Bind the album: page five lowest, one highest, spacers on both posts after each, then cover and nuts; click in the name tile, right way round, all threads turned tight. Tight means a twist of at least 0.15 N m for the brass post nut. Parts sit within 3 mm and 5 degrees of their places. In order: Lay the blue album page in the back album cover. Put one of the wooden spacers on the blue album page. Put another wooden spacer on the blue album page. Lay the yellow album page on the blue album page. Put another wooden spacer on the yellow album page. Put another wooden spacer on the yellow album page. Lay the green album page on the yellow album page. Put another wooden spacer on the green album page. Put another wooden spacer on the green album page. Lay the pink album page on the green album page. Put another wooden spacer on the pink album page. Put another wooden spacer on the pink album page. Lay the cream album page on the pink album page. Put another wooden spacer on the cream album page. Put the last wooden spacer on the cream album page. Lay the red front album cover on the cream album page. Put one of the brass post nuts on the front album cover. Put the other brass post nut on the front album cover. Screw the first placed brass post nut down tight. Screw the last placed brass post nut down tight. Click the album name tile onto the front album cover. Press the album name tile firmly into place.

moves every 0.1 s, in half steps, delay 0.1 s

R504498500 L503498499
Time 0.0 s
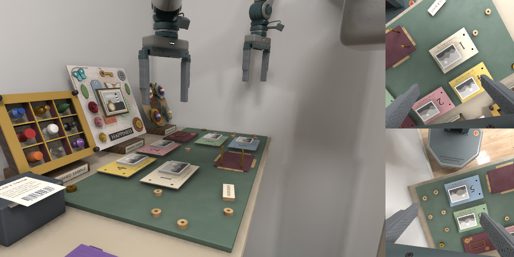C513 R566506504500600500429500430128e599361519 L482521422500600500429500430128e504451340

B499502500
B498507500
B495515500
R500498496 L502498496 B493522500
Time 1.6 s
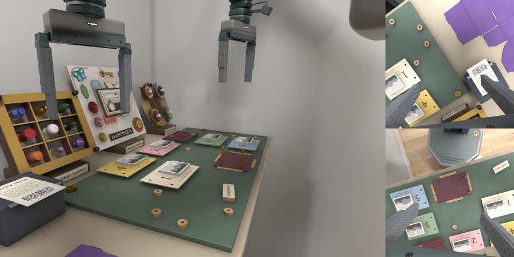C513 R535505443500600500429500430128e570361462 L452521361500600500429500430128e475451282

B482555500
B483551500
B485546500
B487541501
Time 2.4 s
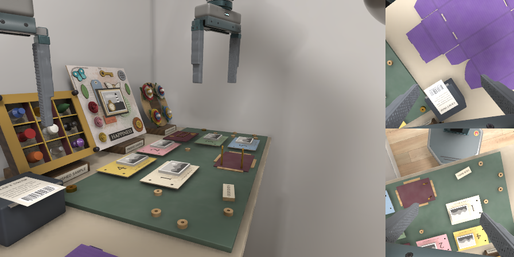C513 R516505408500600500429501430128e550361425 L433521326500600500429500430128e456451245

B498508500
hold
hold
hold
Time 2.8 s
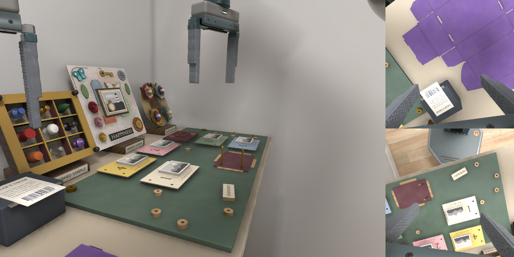C513 R515505405500600500429500430128e548361421 L432521323500600500429500430128e454451241

hold
hold
R502500496 L502500496
R504508500e499516506 L503508499e498516504
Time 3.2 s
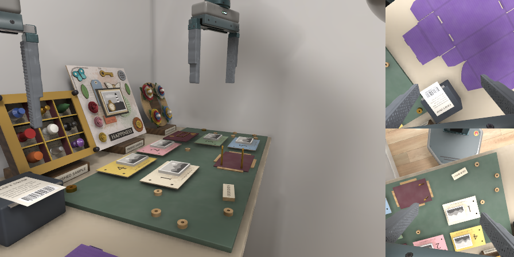C513 R515505405500600500429500430128e548361421 L432521323500600500429500430128e454451241

R505526503e499532506 L505524503e498532504
R505544503e497550505 L505542503e498548504
R504558502e495562502 L504556502e501558503
R503564499e493566501 L502562501e501564503
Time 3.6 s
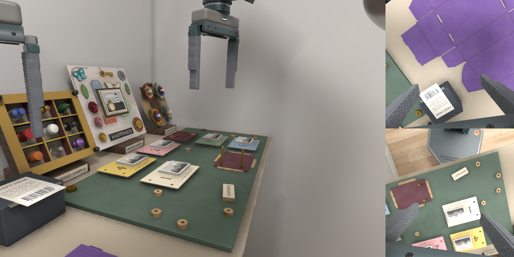C513 R515510405500600500429500430128e548365421 L432526323500600500429500430128e454454241

R503558499e496564503 L501558498e499562502
R503544499e503554506 L503544499e499554502
hold
R504510500
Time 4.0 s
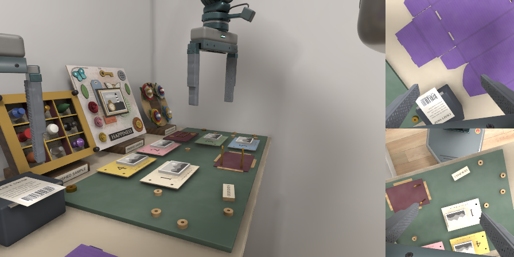C513 R515519405500600500429500430128e548374421 L432535323500600500429500430128e454463241

hold
hold
L503500499
hold
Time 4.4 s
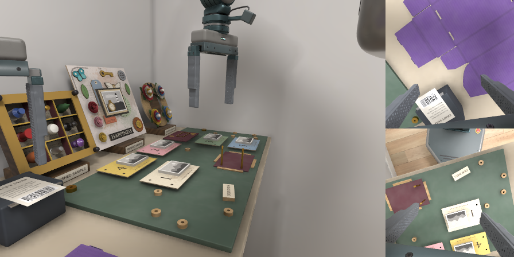C513 R515520405500600500429500430128e548376421 L432535323500600500429500430128e454465241

hold
hold
Re506516535
Re512526563
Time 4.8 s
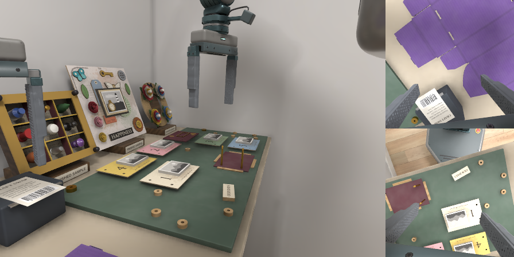C513 R515520405500600500429500430128e548376421 L432536323500600500429500430128e454465241

Re519540587
Re521550597
Re523560605
Re526572609
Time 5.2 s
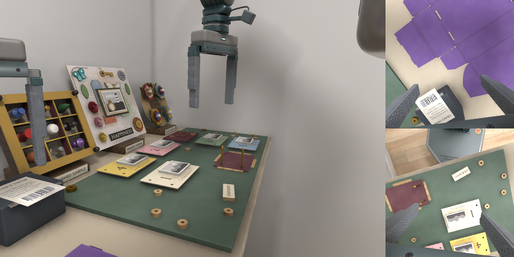C513 R515520405501600500429500430128e551380432 L432536323500600500429500430128e454466241

Re527582607
Re528594605
Re528602601
Re527612594
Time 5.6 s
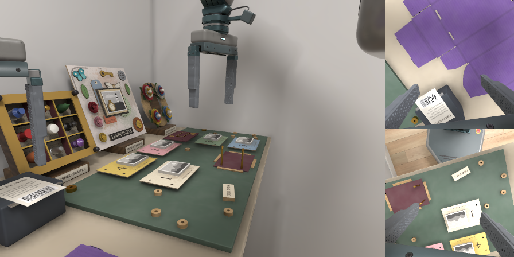C513 R515520405501600500429500429128e555391449 L432536323500600500429500430128e454465241

Re527618585
Re522614569
hold
hold
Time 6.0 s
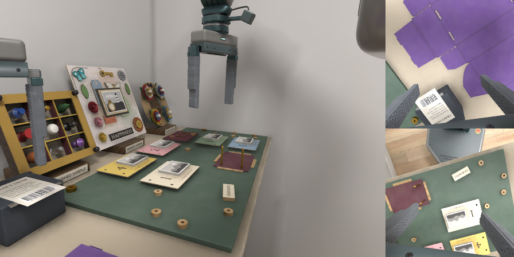C513 R515520405500600500429500430128e559409463 L432536323500600500429500430128e454465241

hold
hold
R504498500
hold
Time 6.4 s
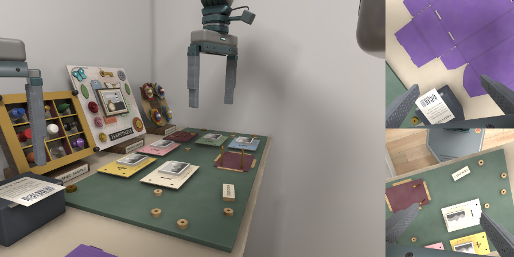C513 R515520405500600500429500430128e560413465 L432536323500600500429500430128e454465241

hold
R507494508 L509492505
R511492517500498500500 L519490510500502500500
R525504543500482500500 L544502528500518500500
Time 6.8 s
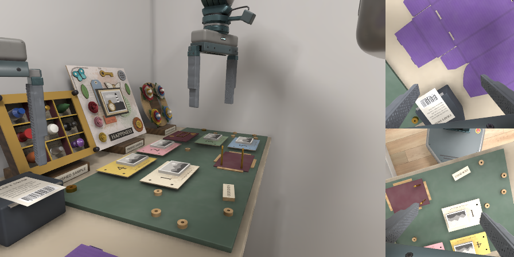C513 R515520406500600500429500430128e561413465 L432535323500600500429500430128e454465241

R537524570500462500460 L569522546500534500460
R548542596500442500460 L590542561500550500460
R555554609500428500460 L603552571500560500460
R559558615500422500500 L608558574500566500460
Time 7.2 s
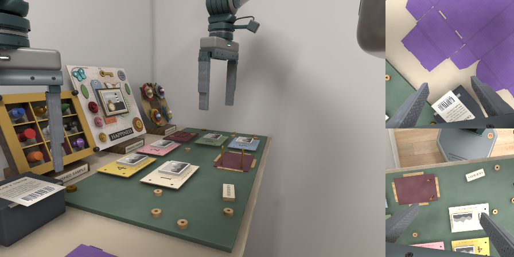C513 R519522414500600500441500419128e569416472 L440538329500600500420500440088e453471245

R560560616502420501500 L611560573500568500462
R560560616502420501500e595536551 L609562572500570500500
R560562616502420501480 L609564572502570501500
R560562616500418500500e604554544 L608564574502570501500
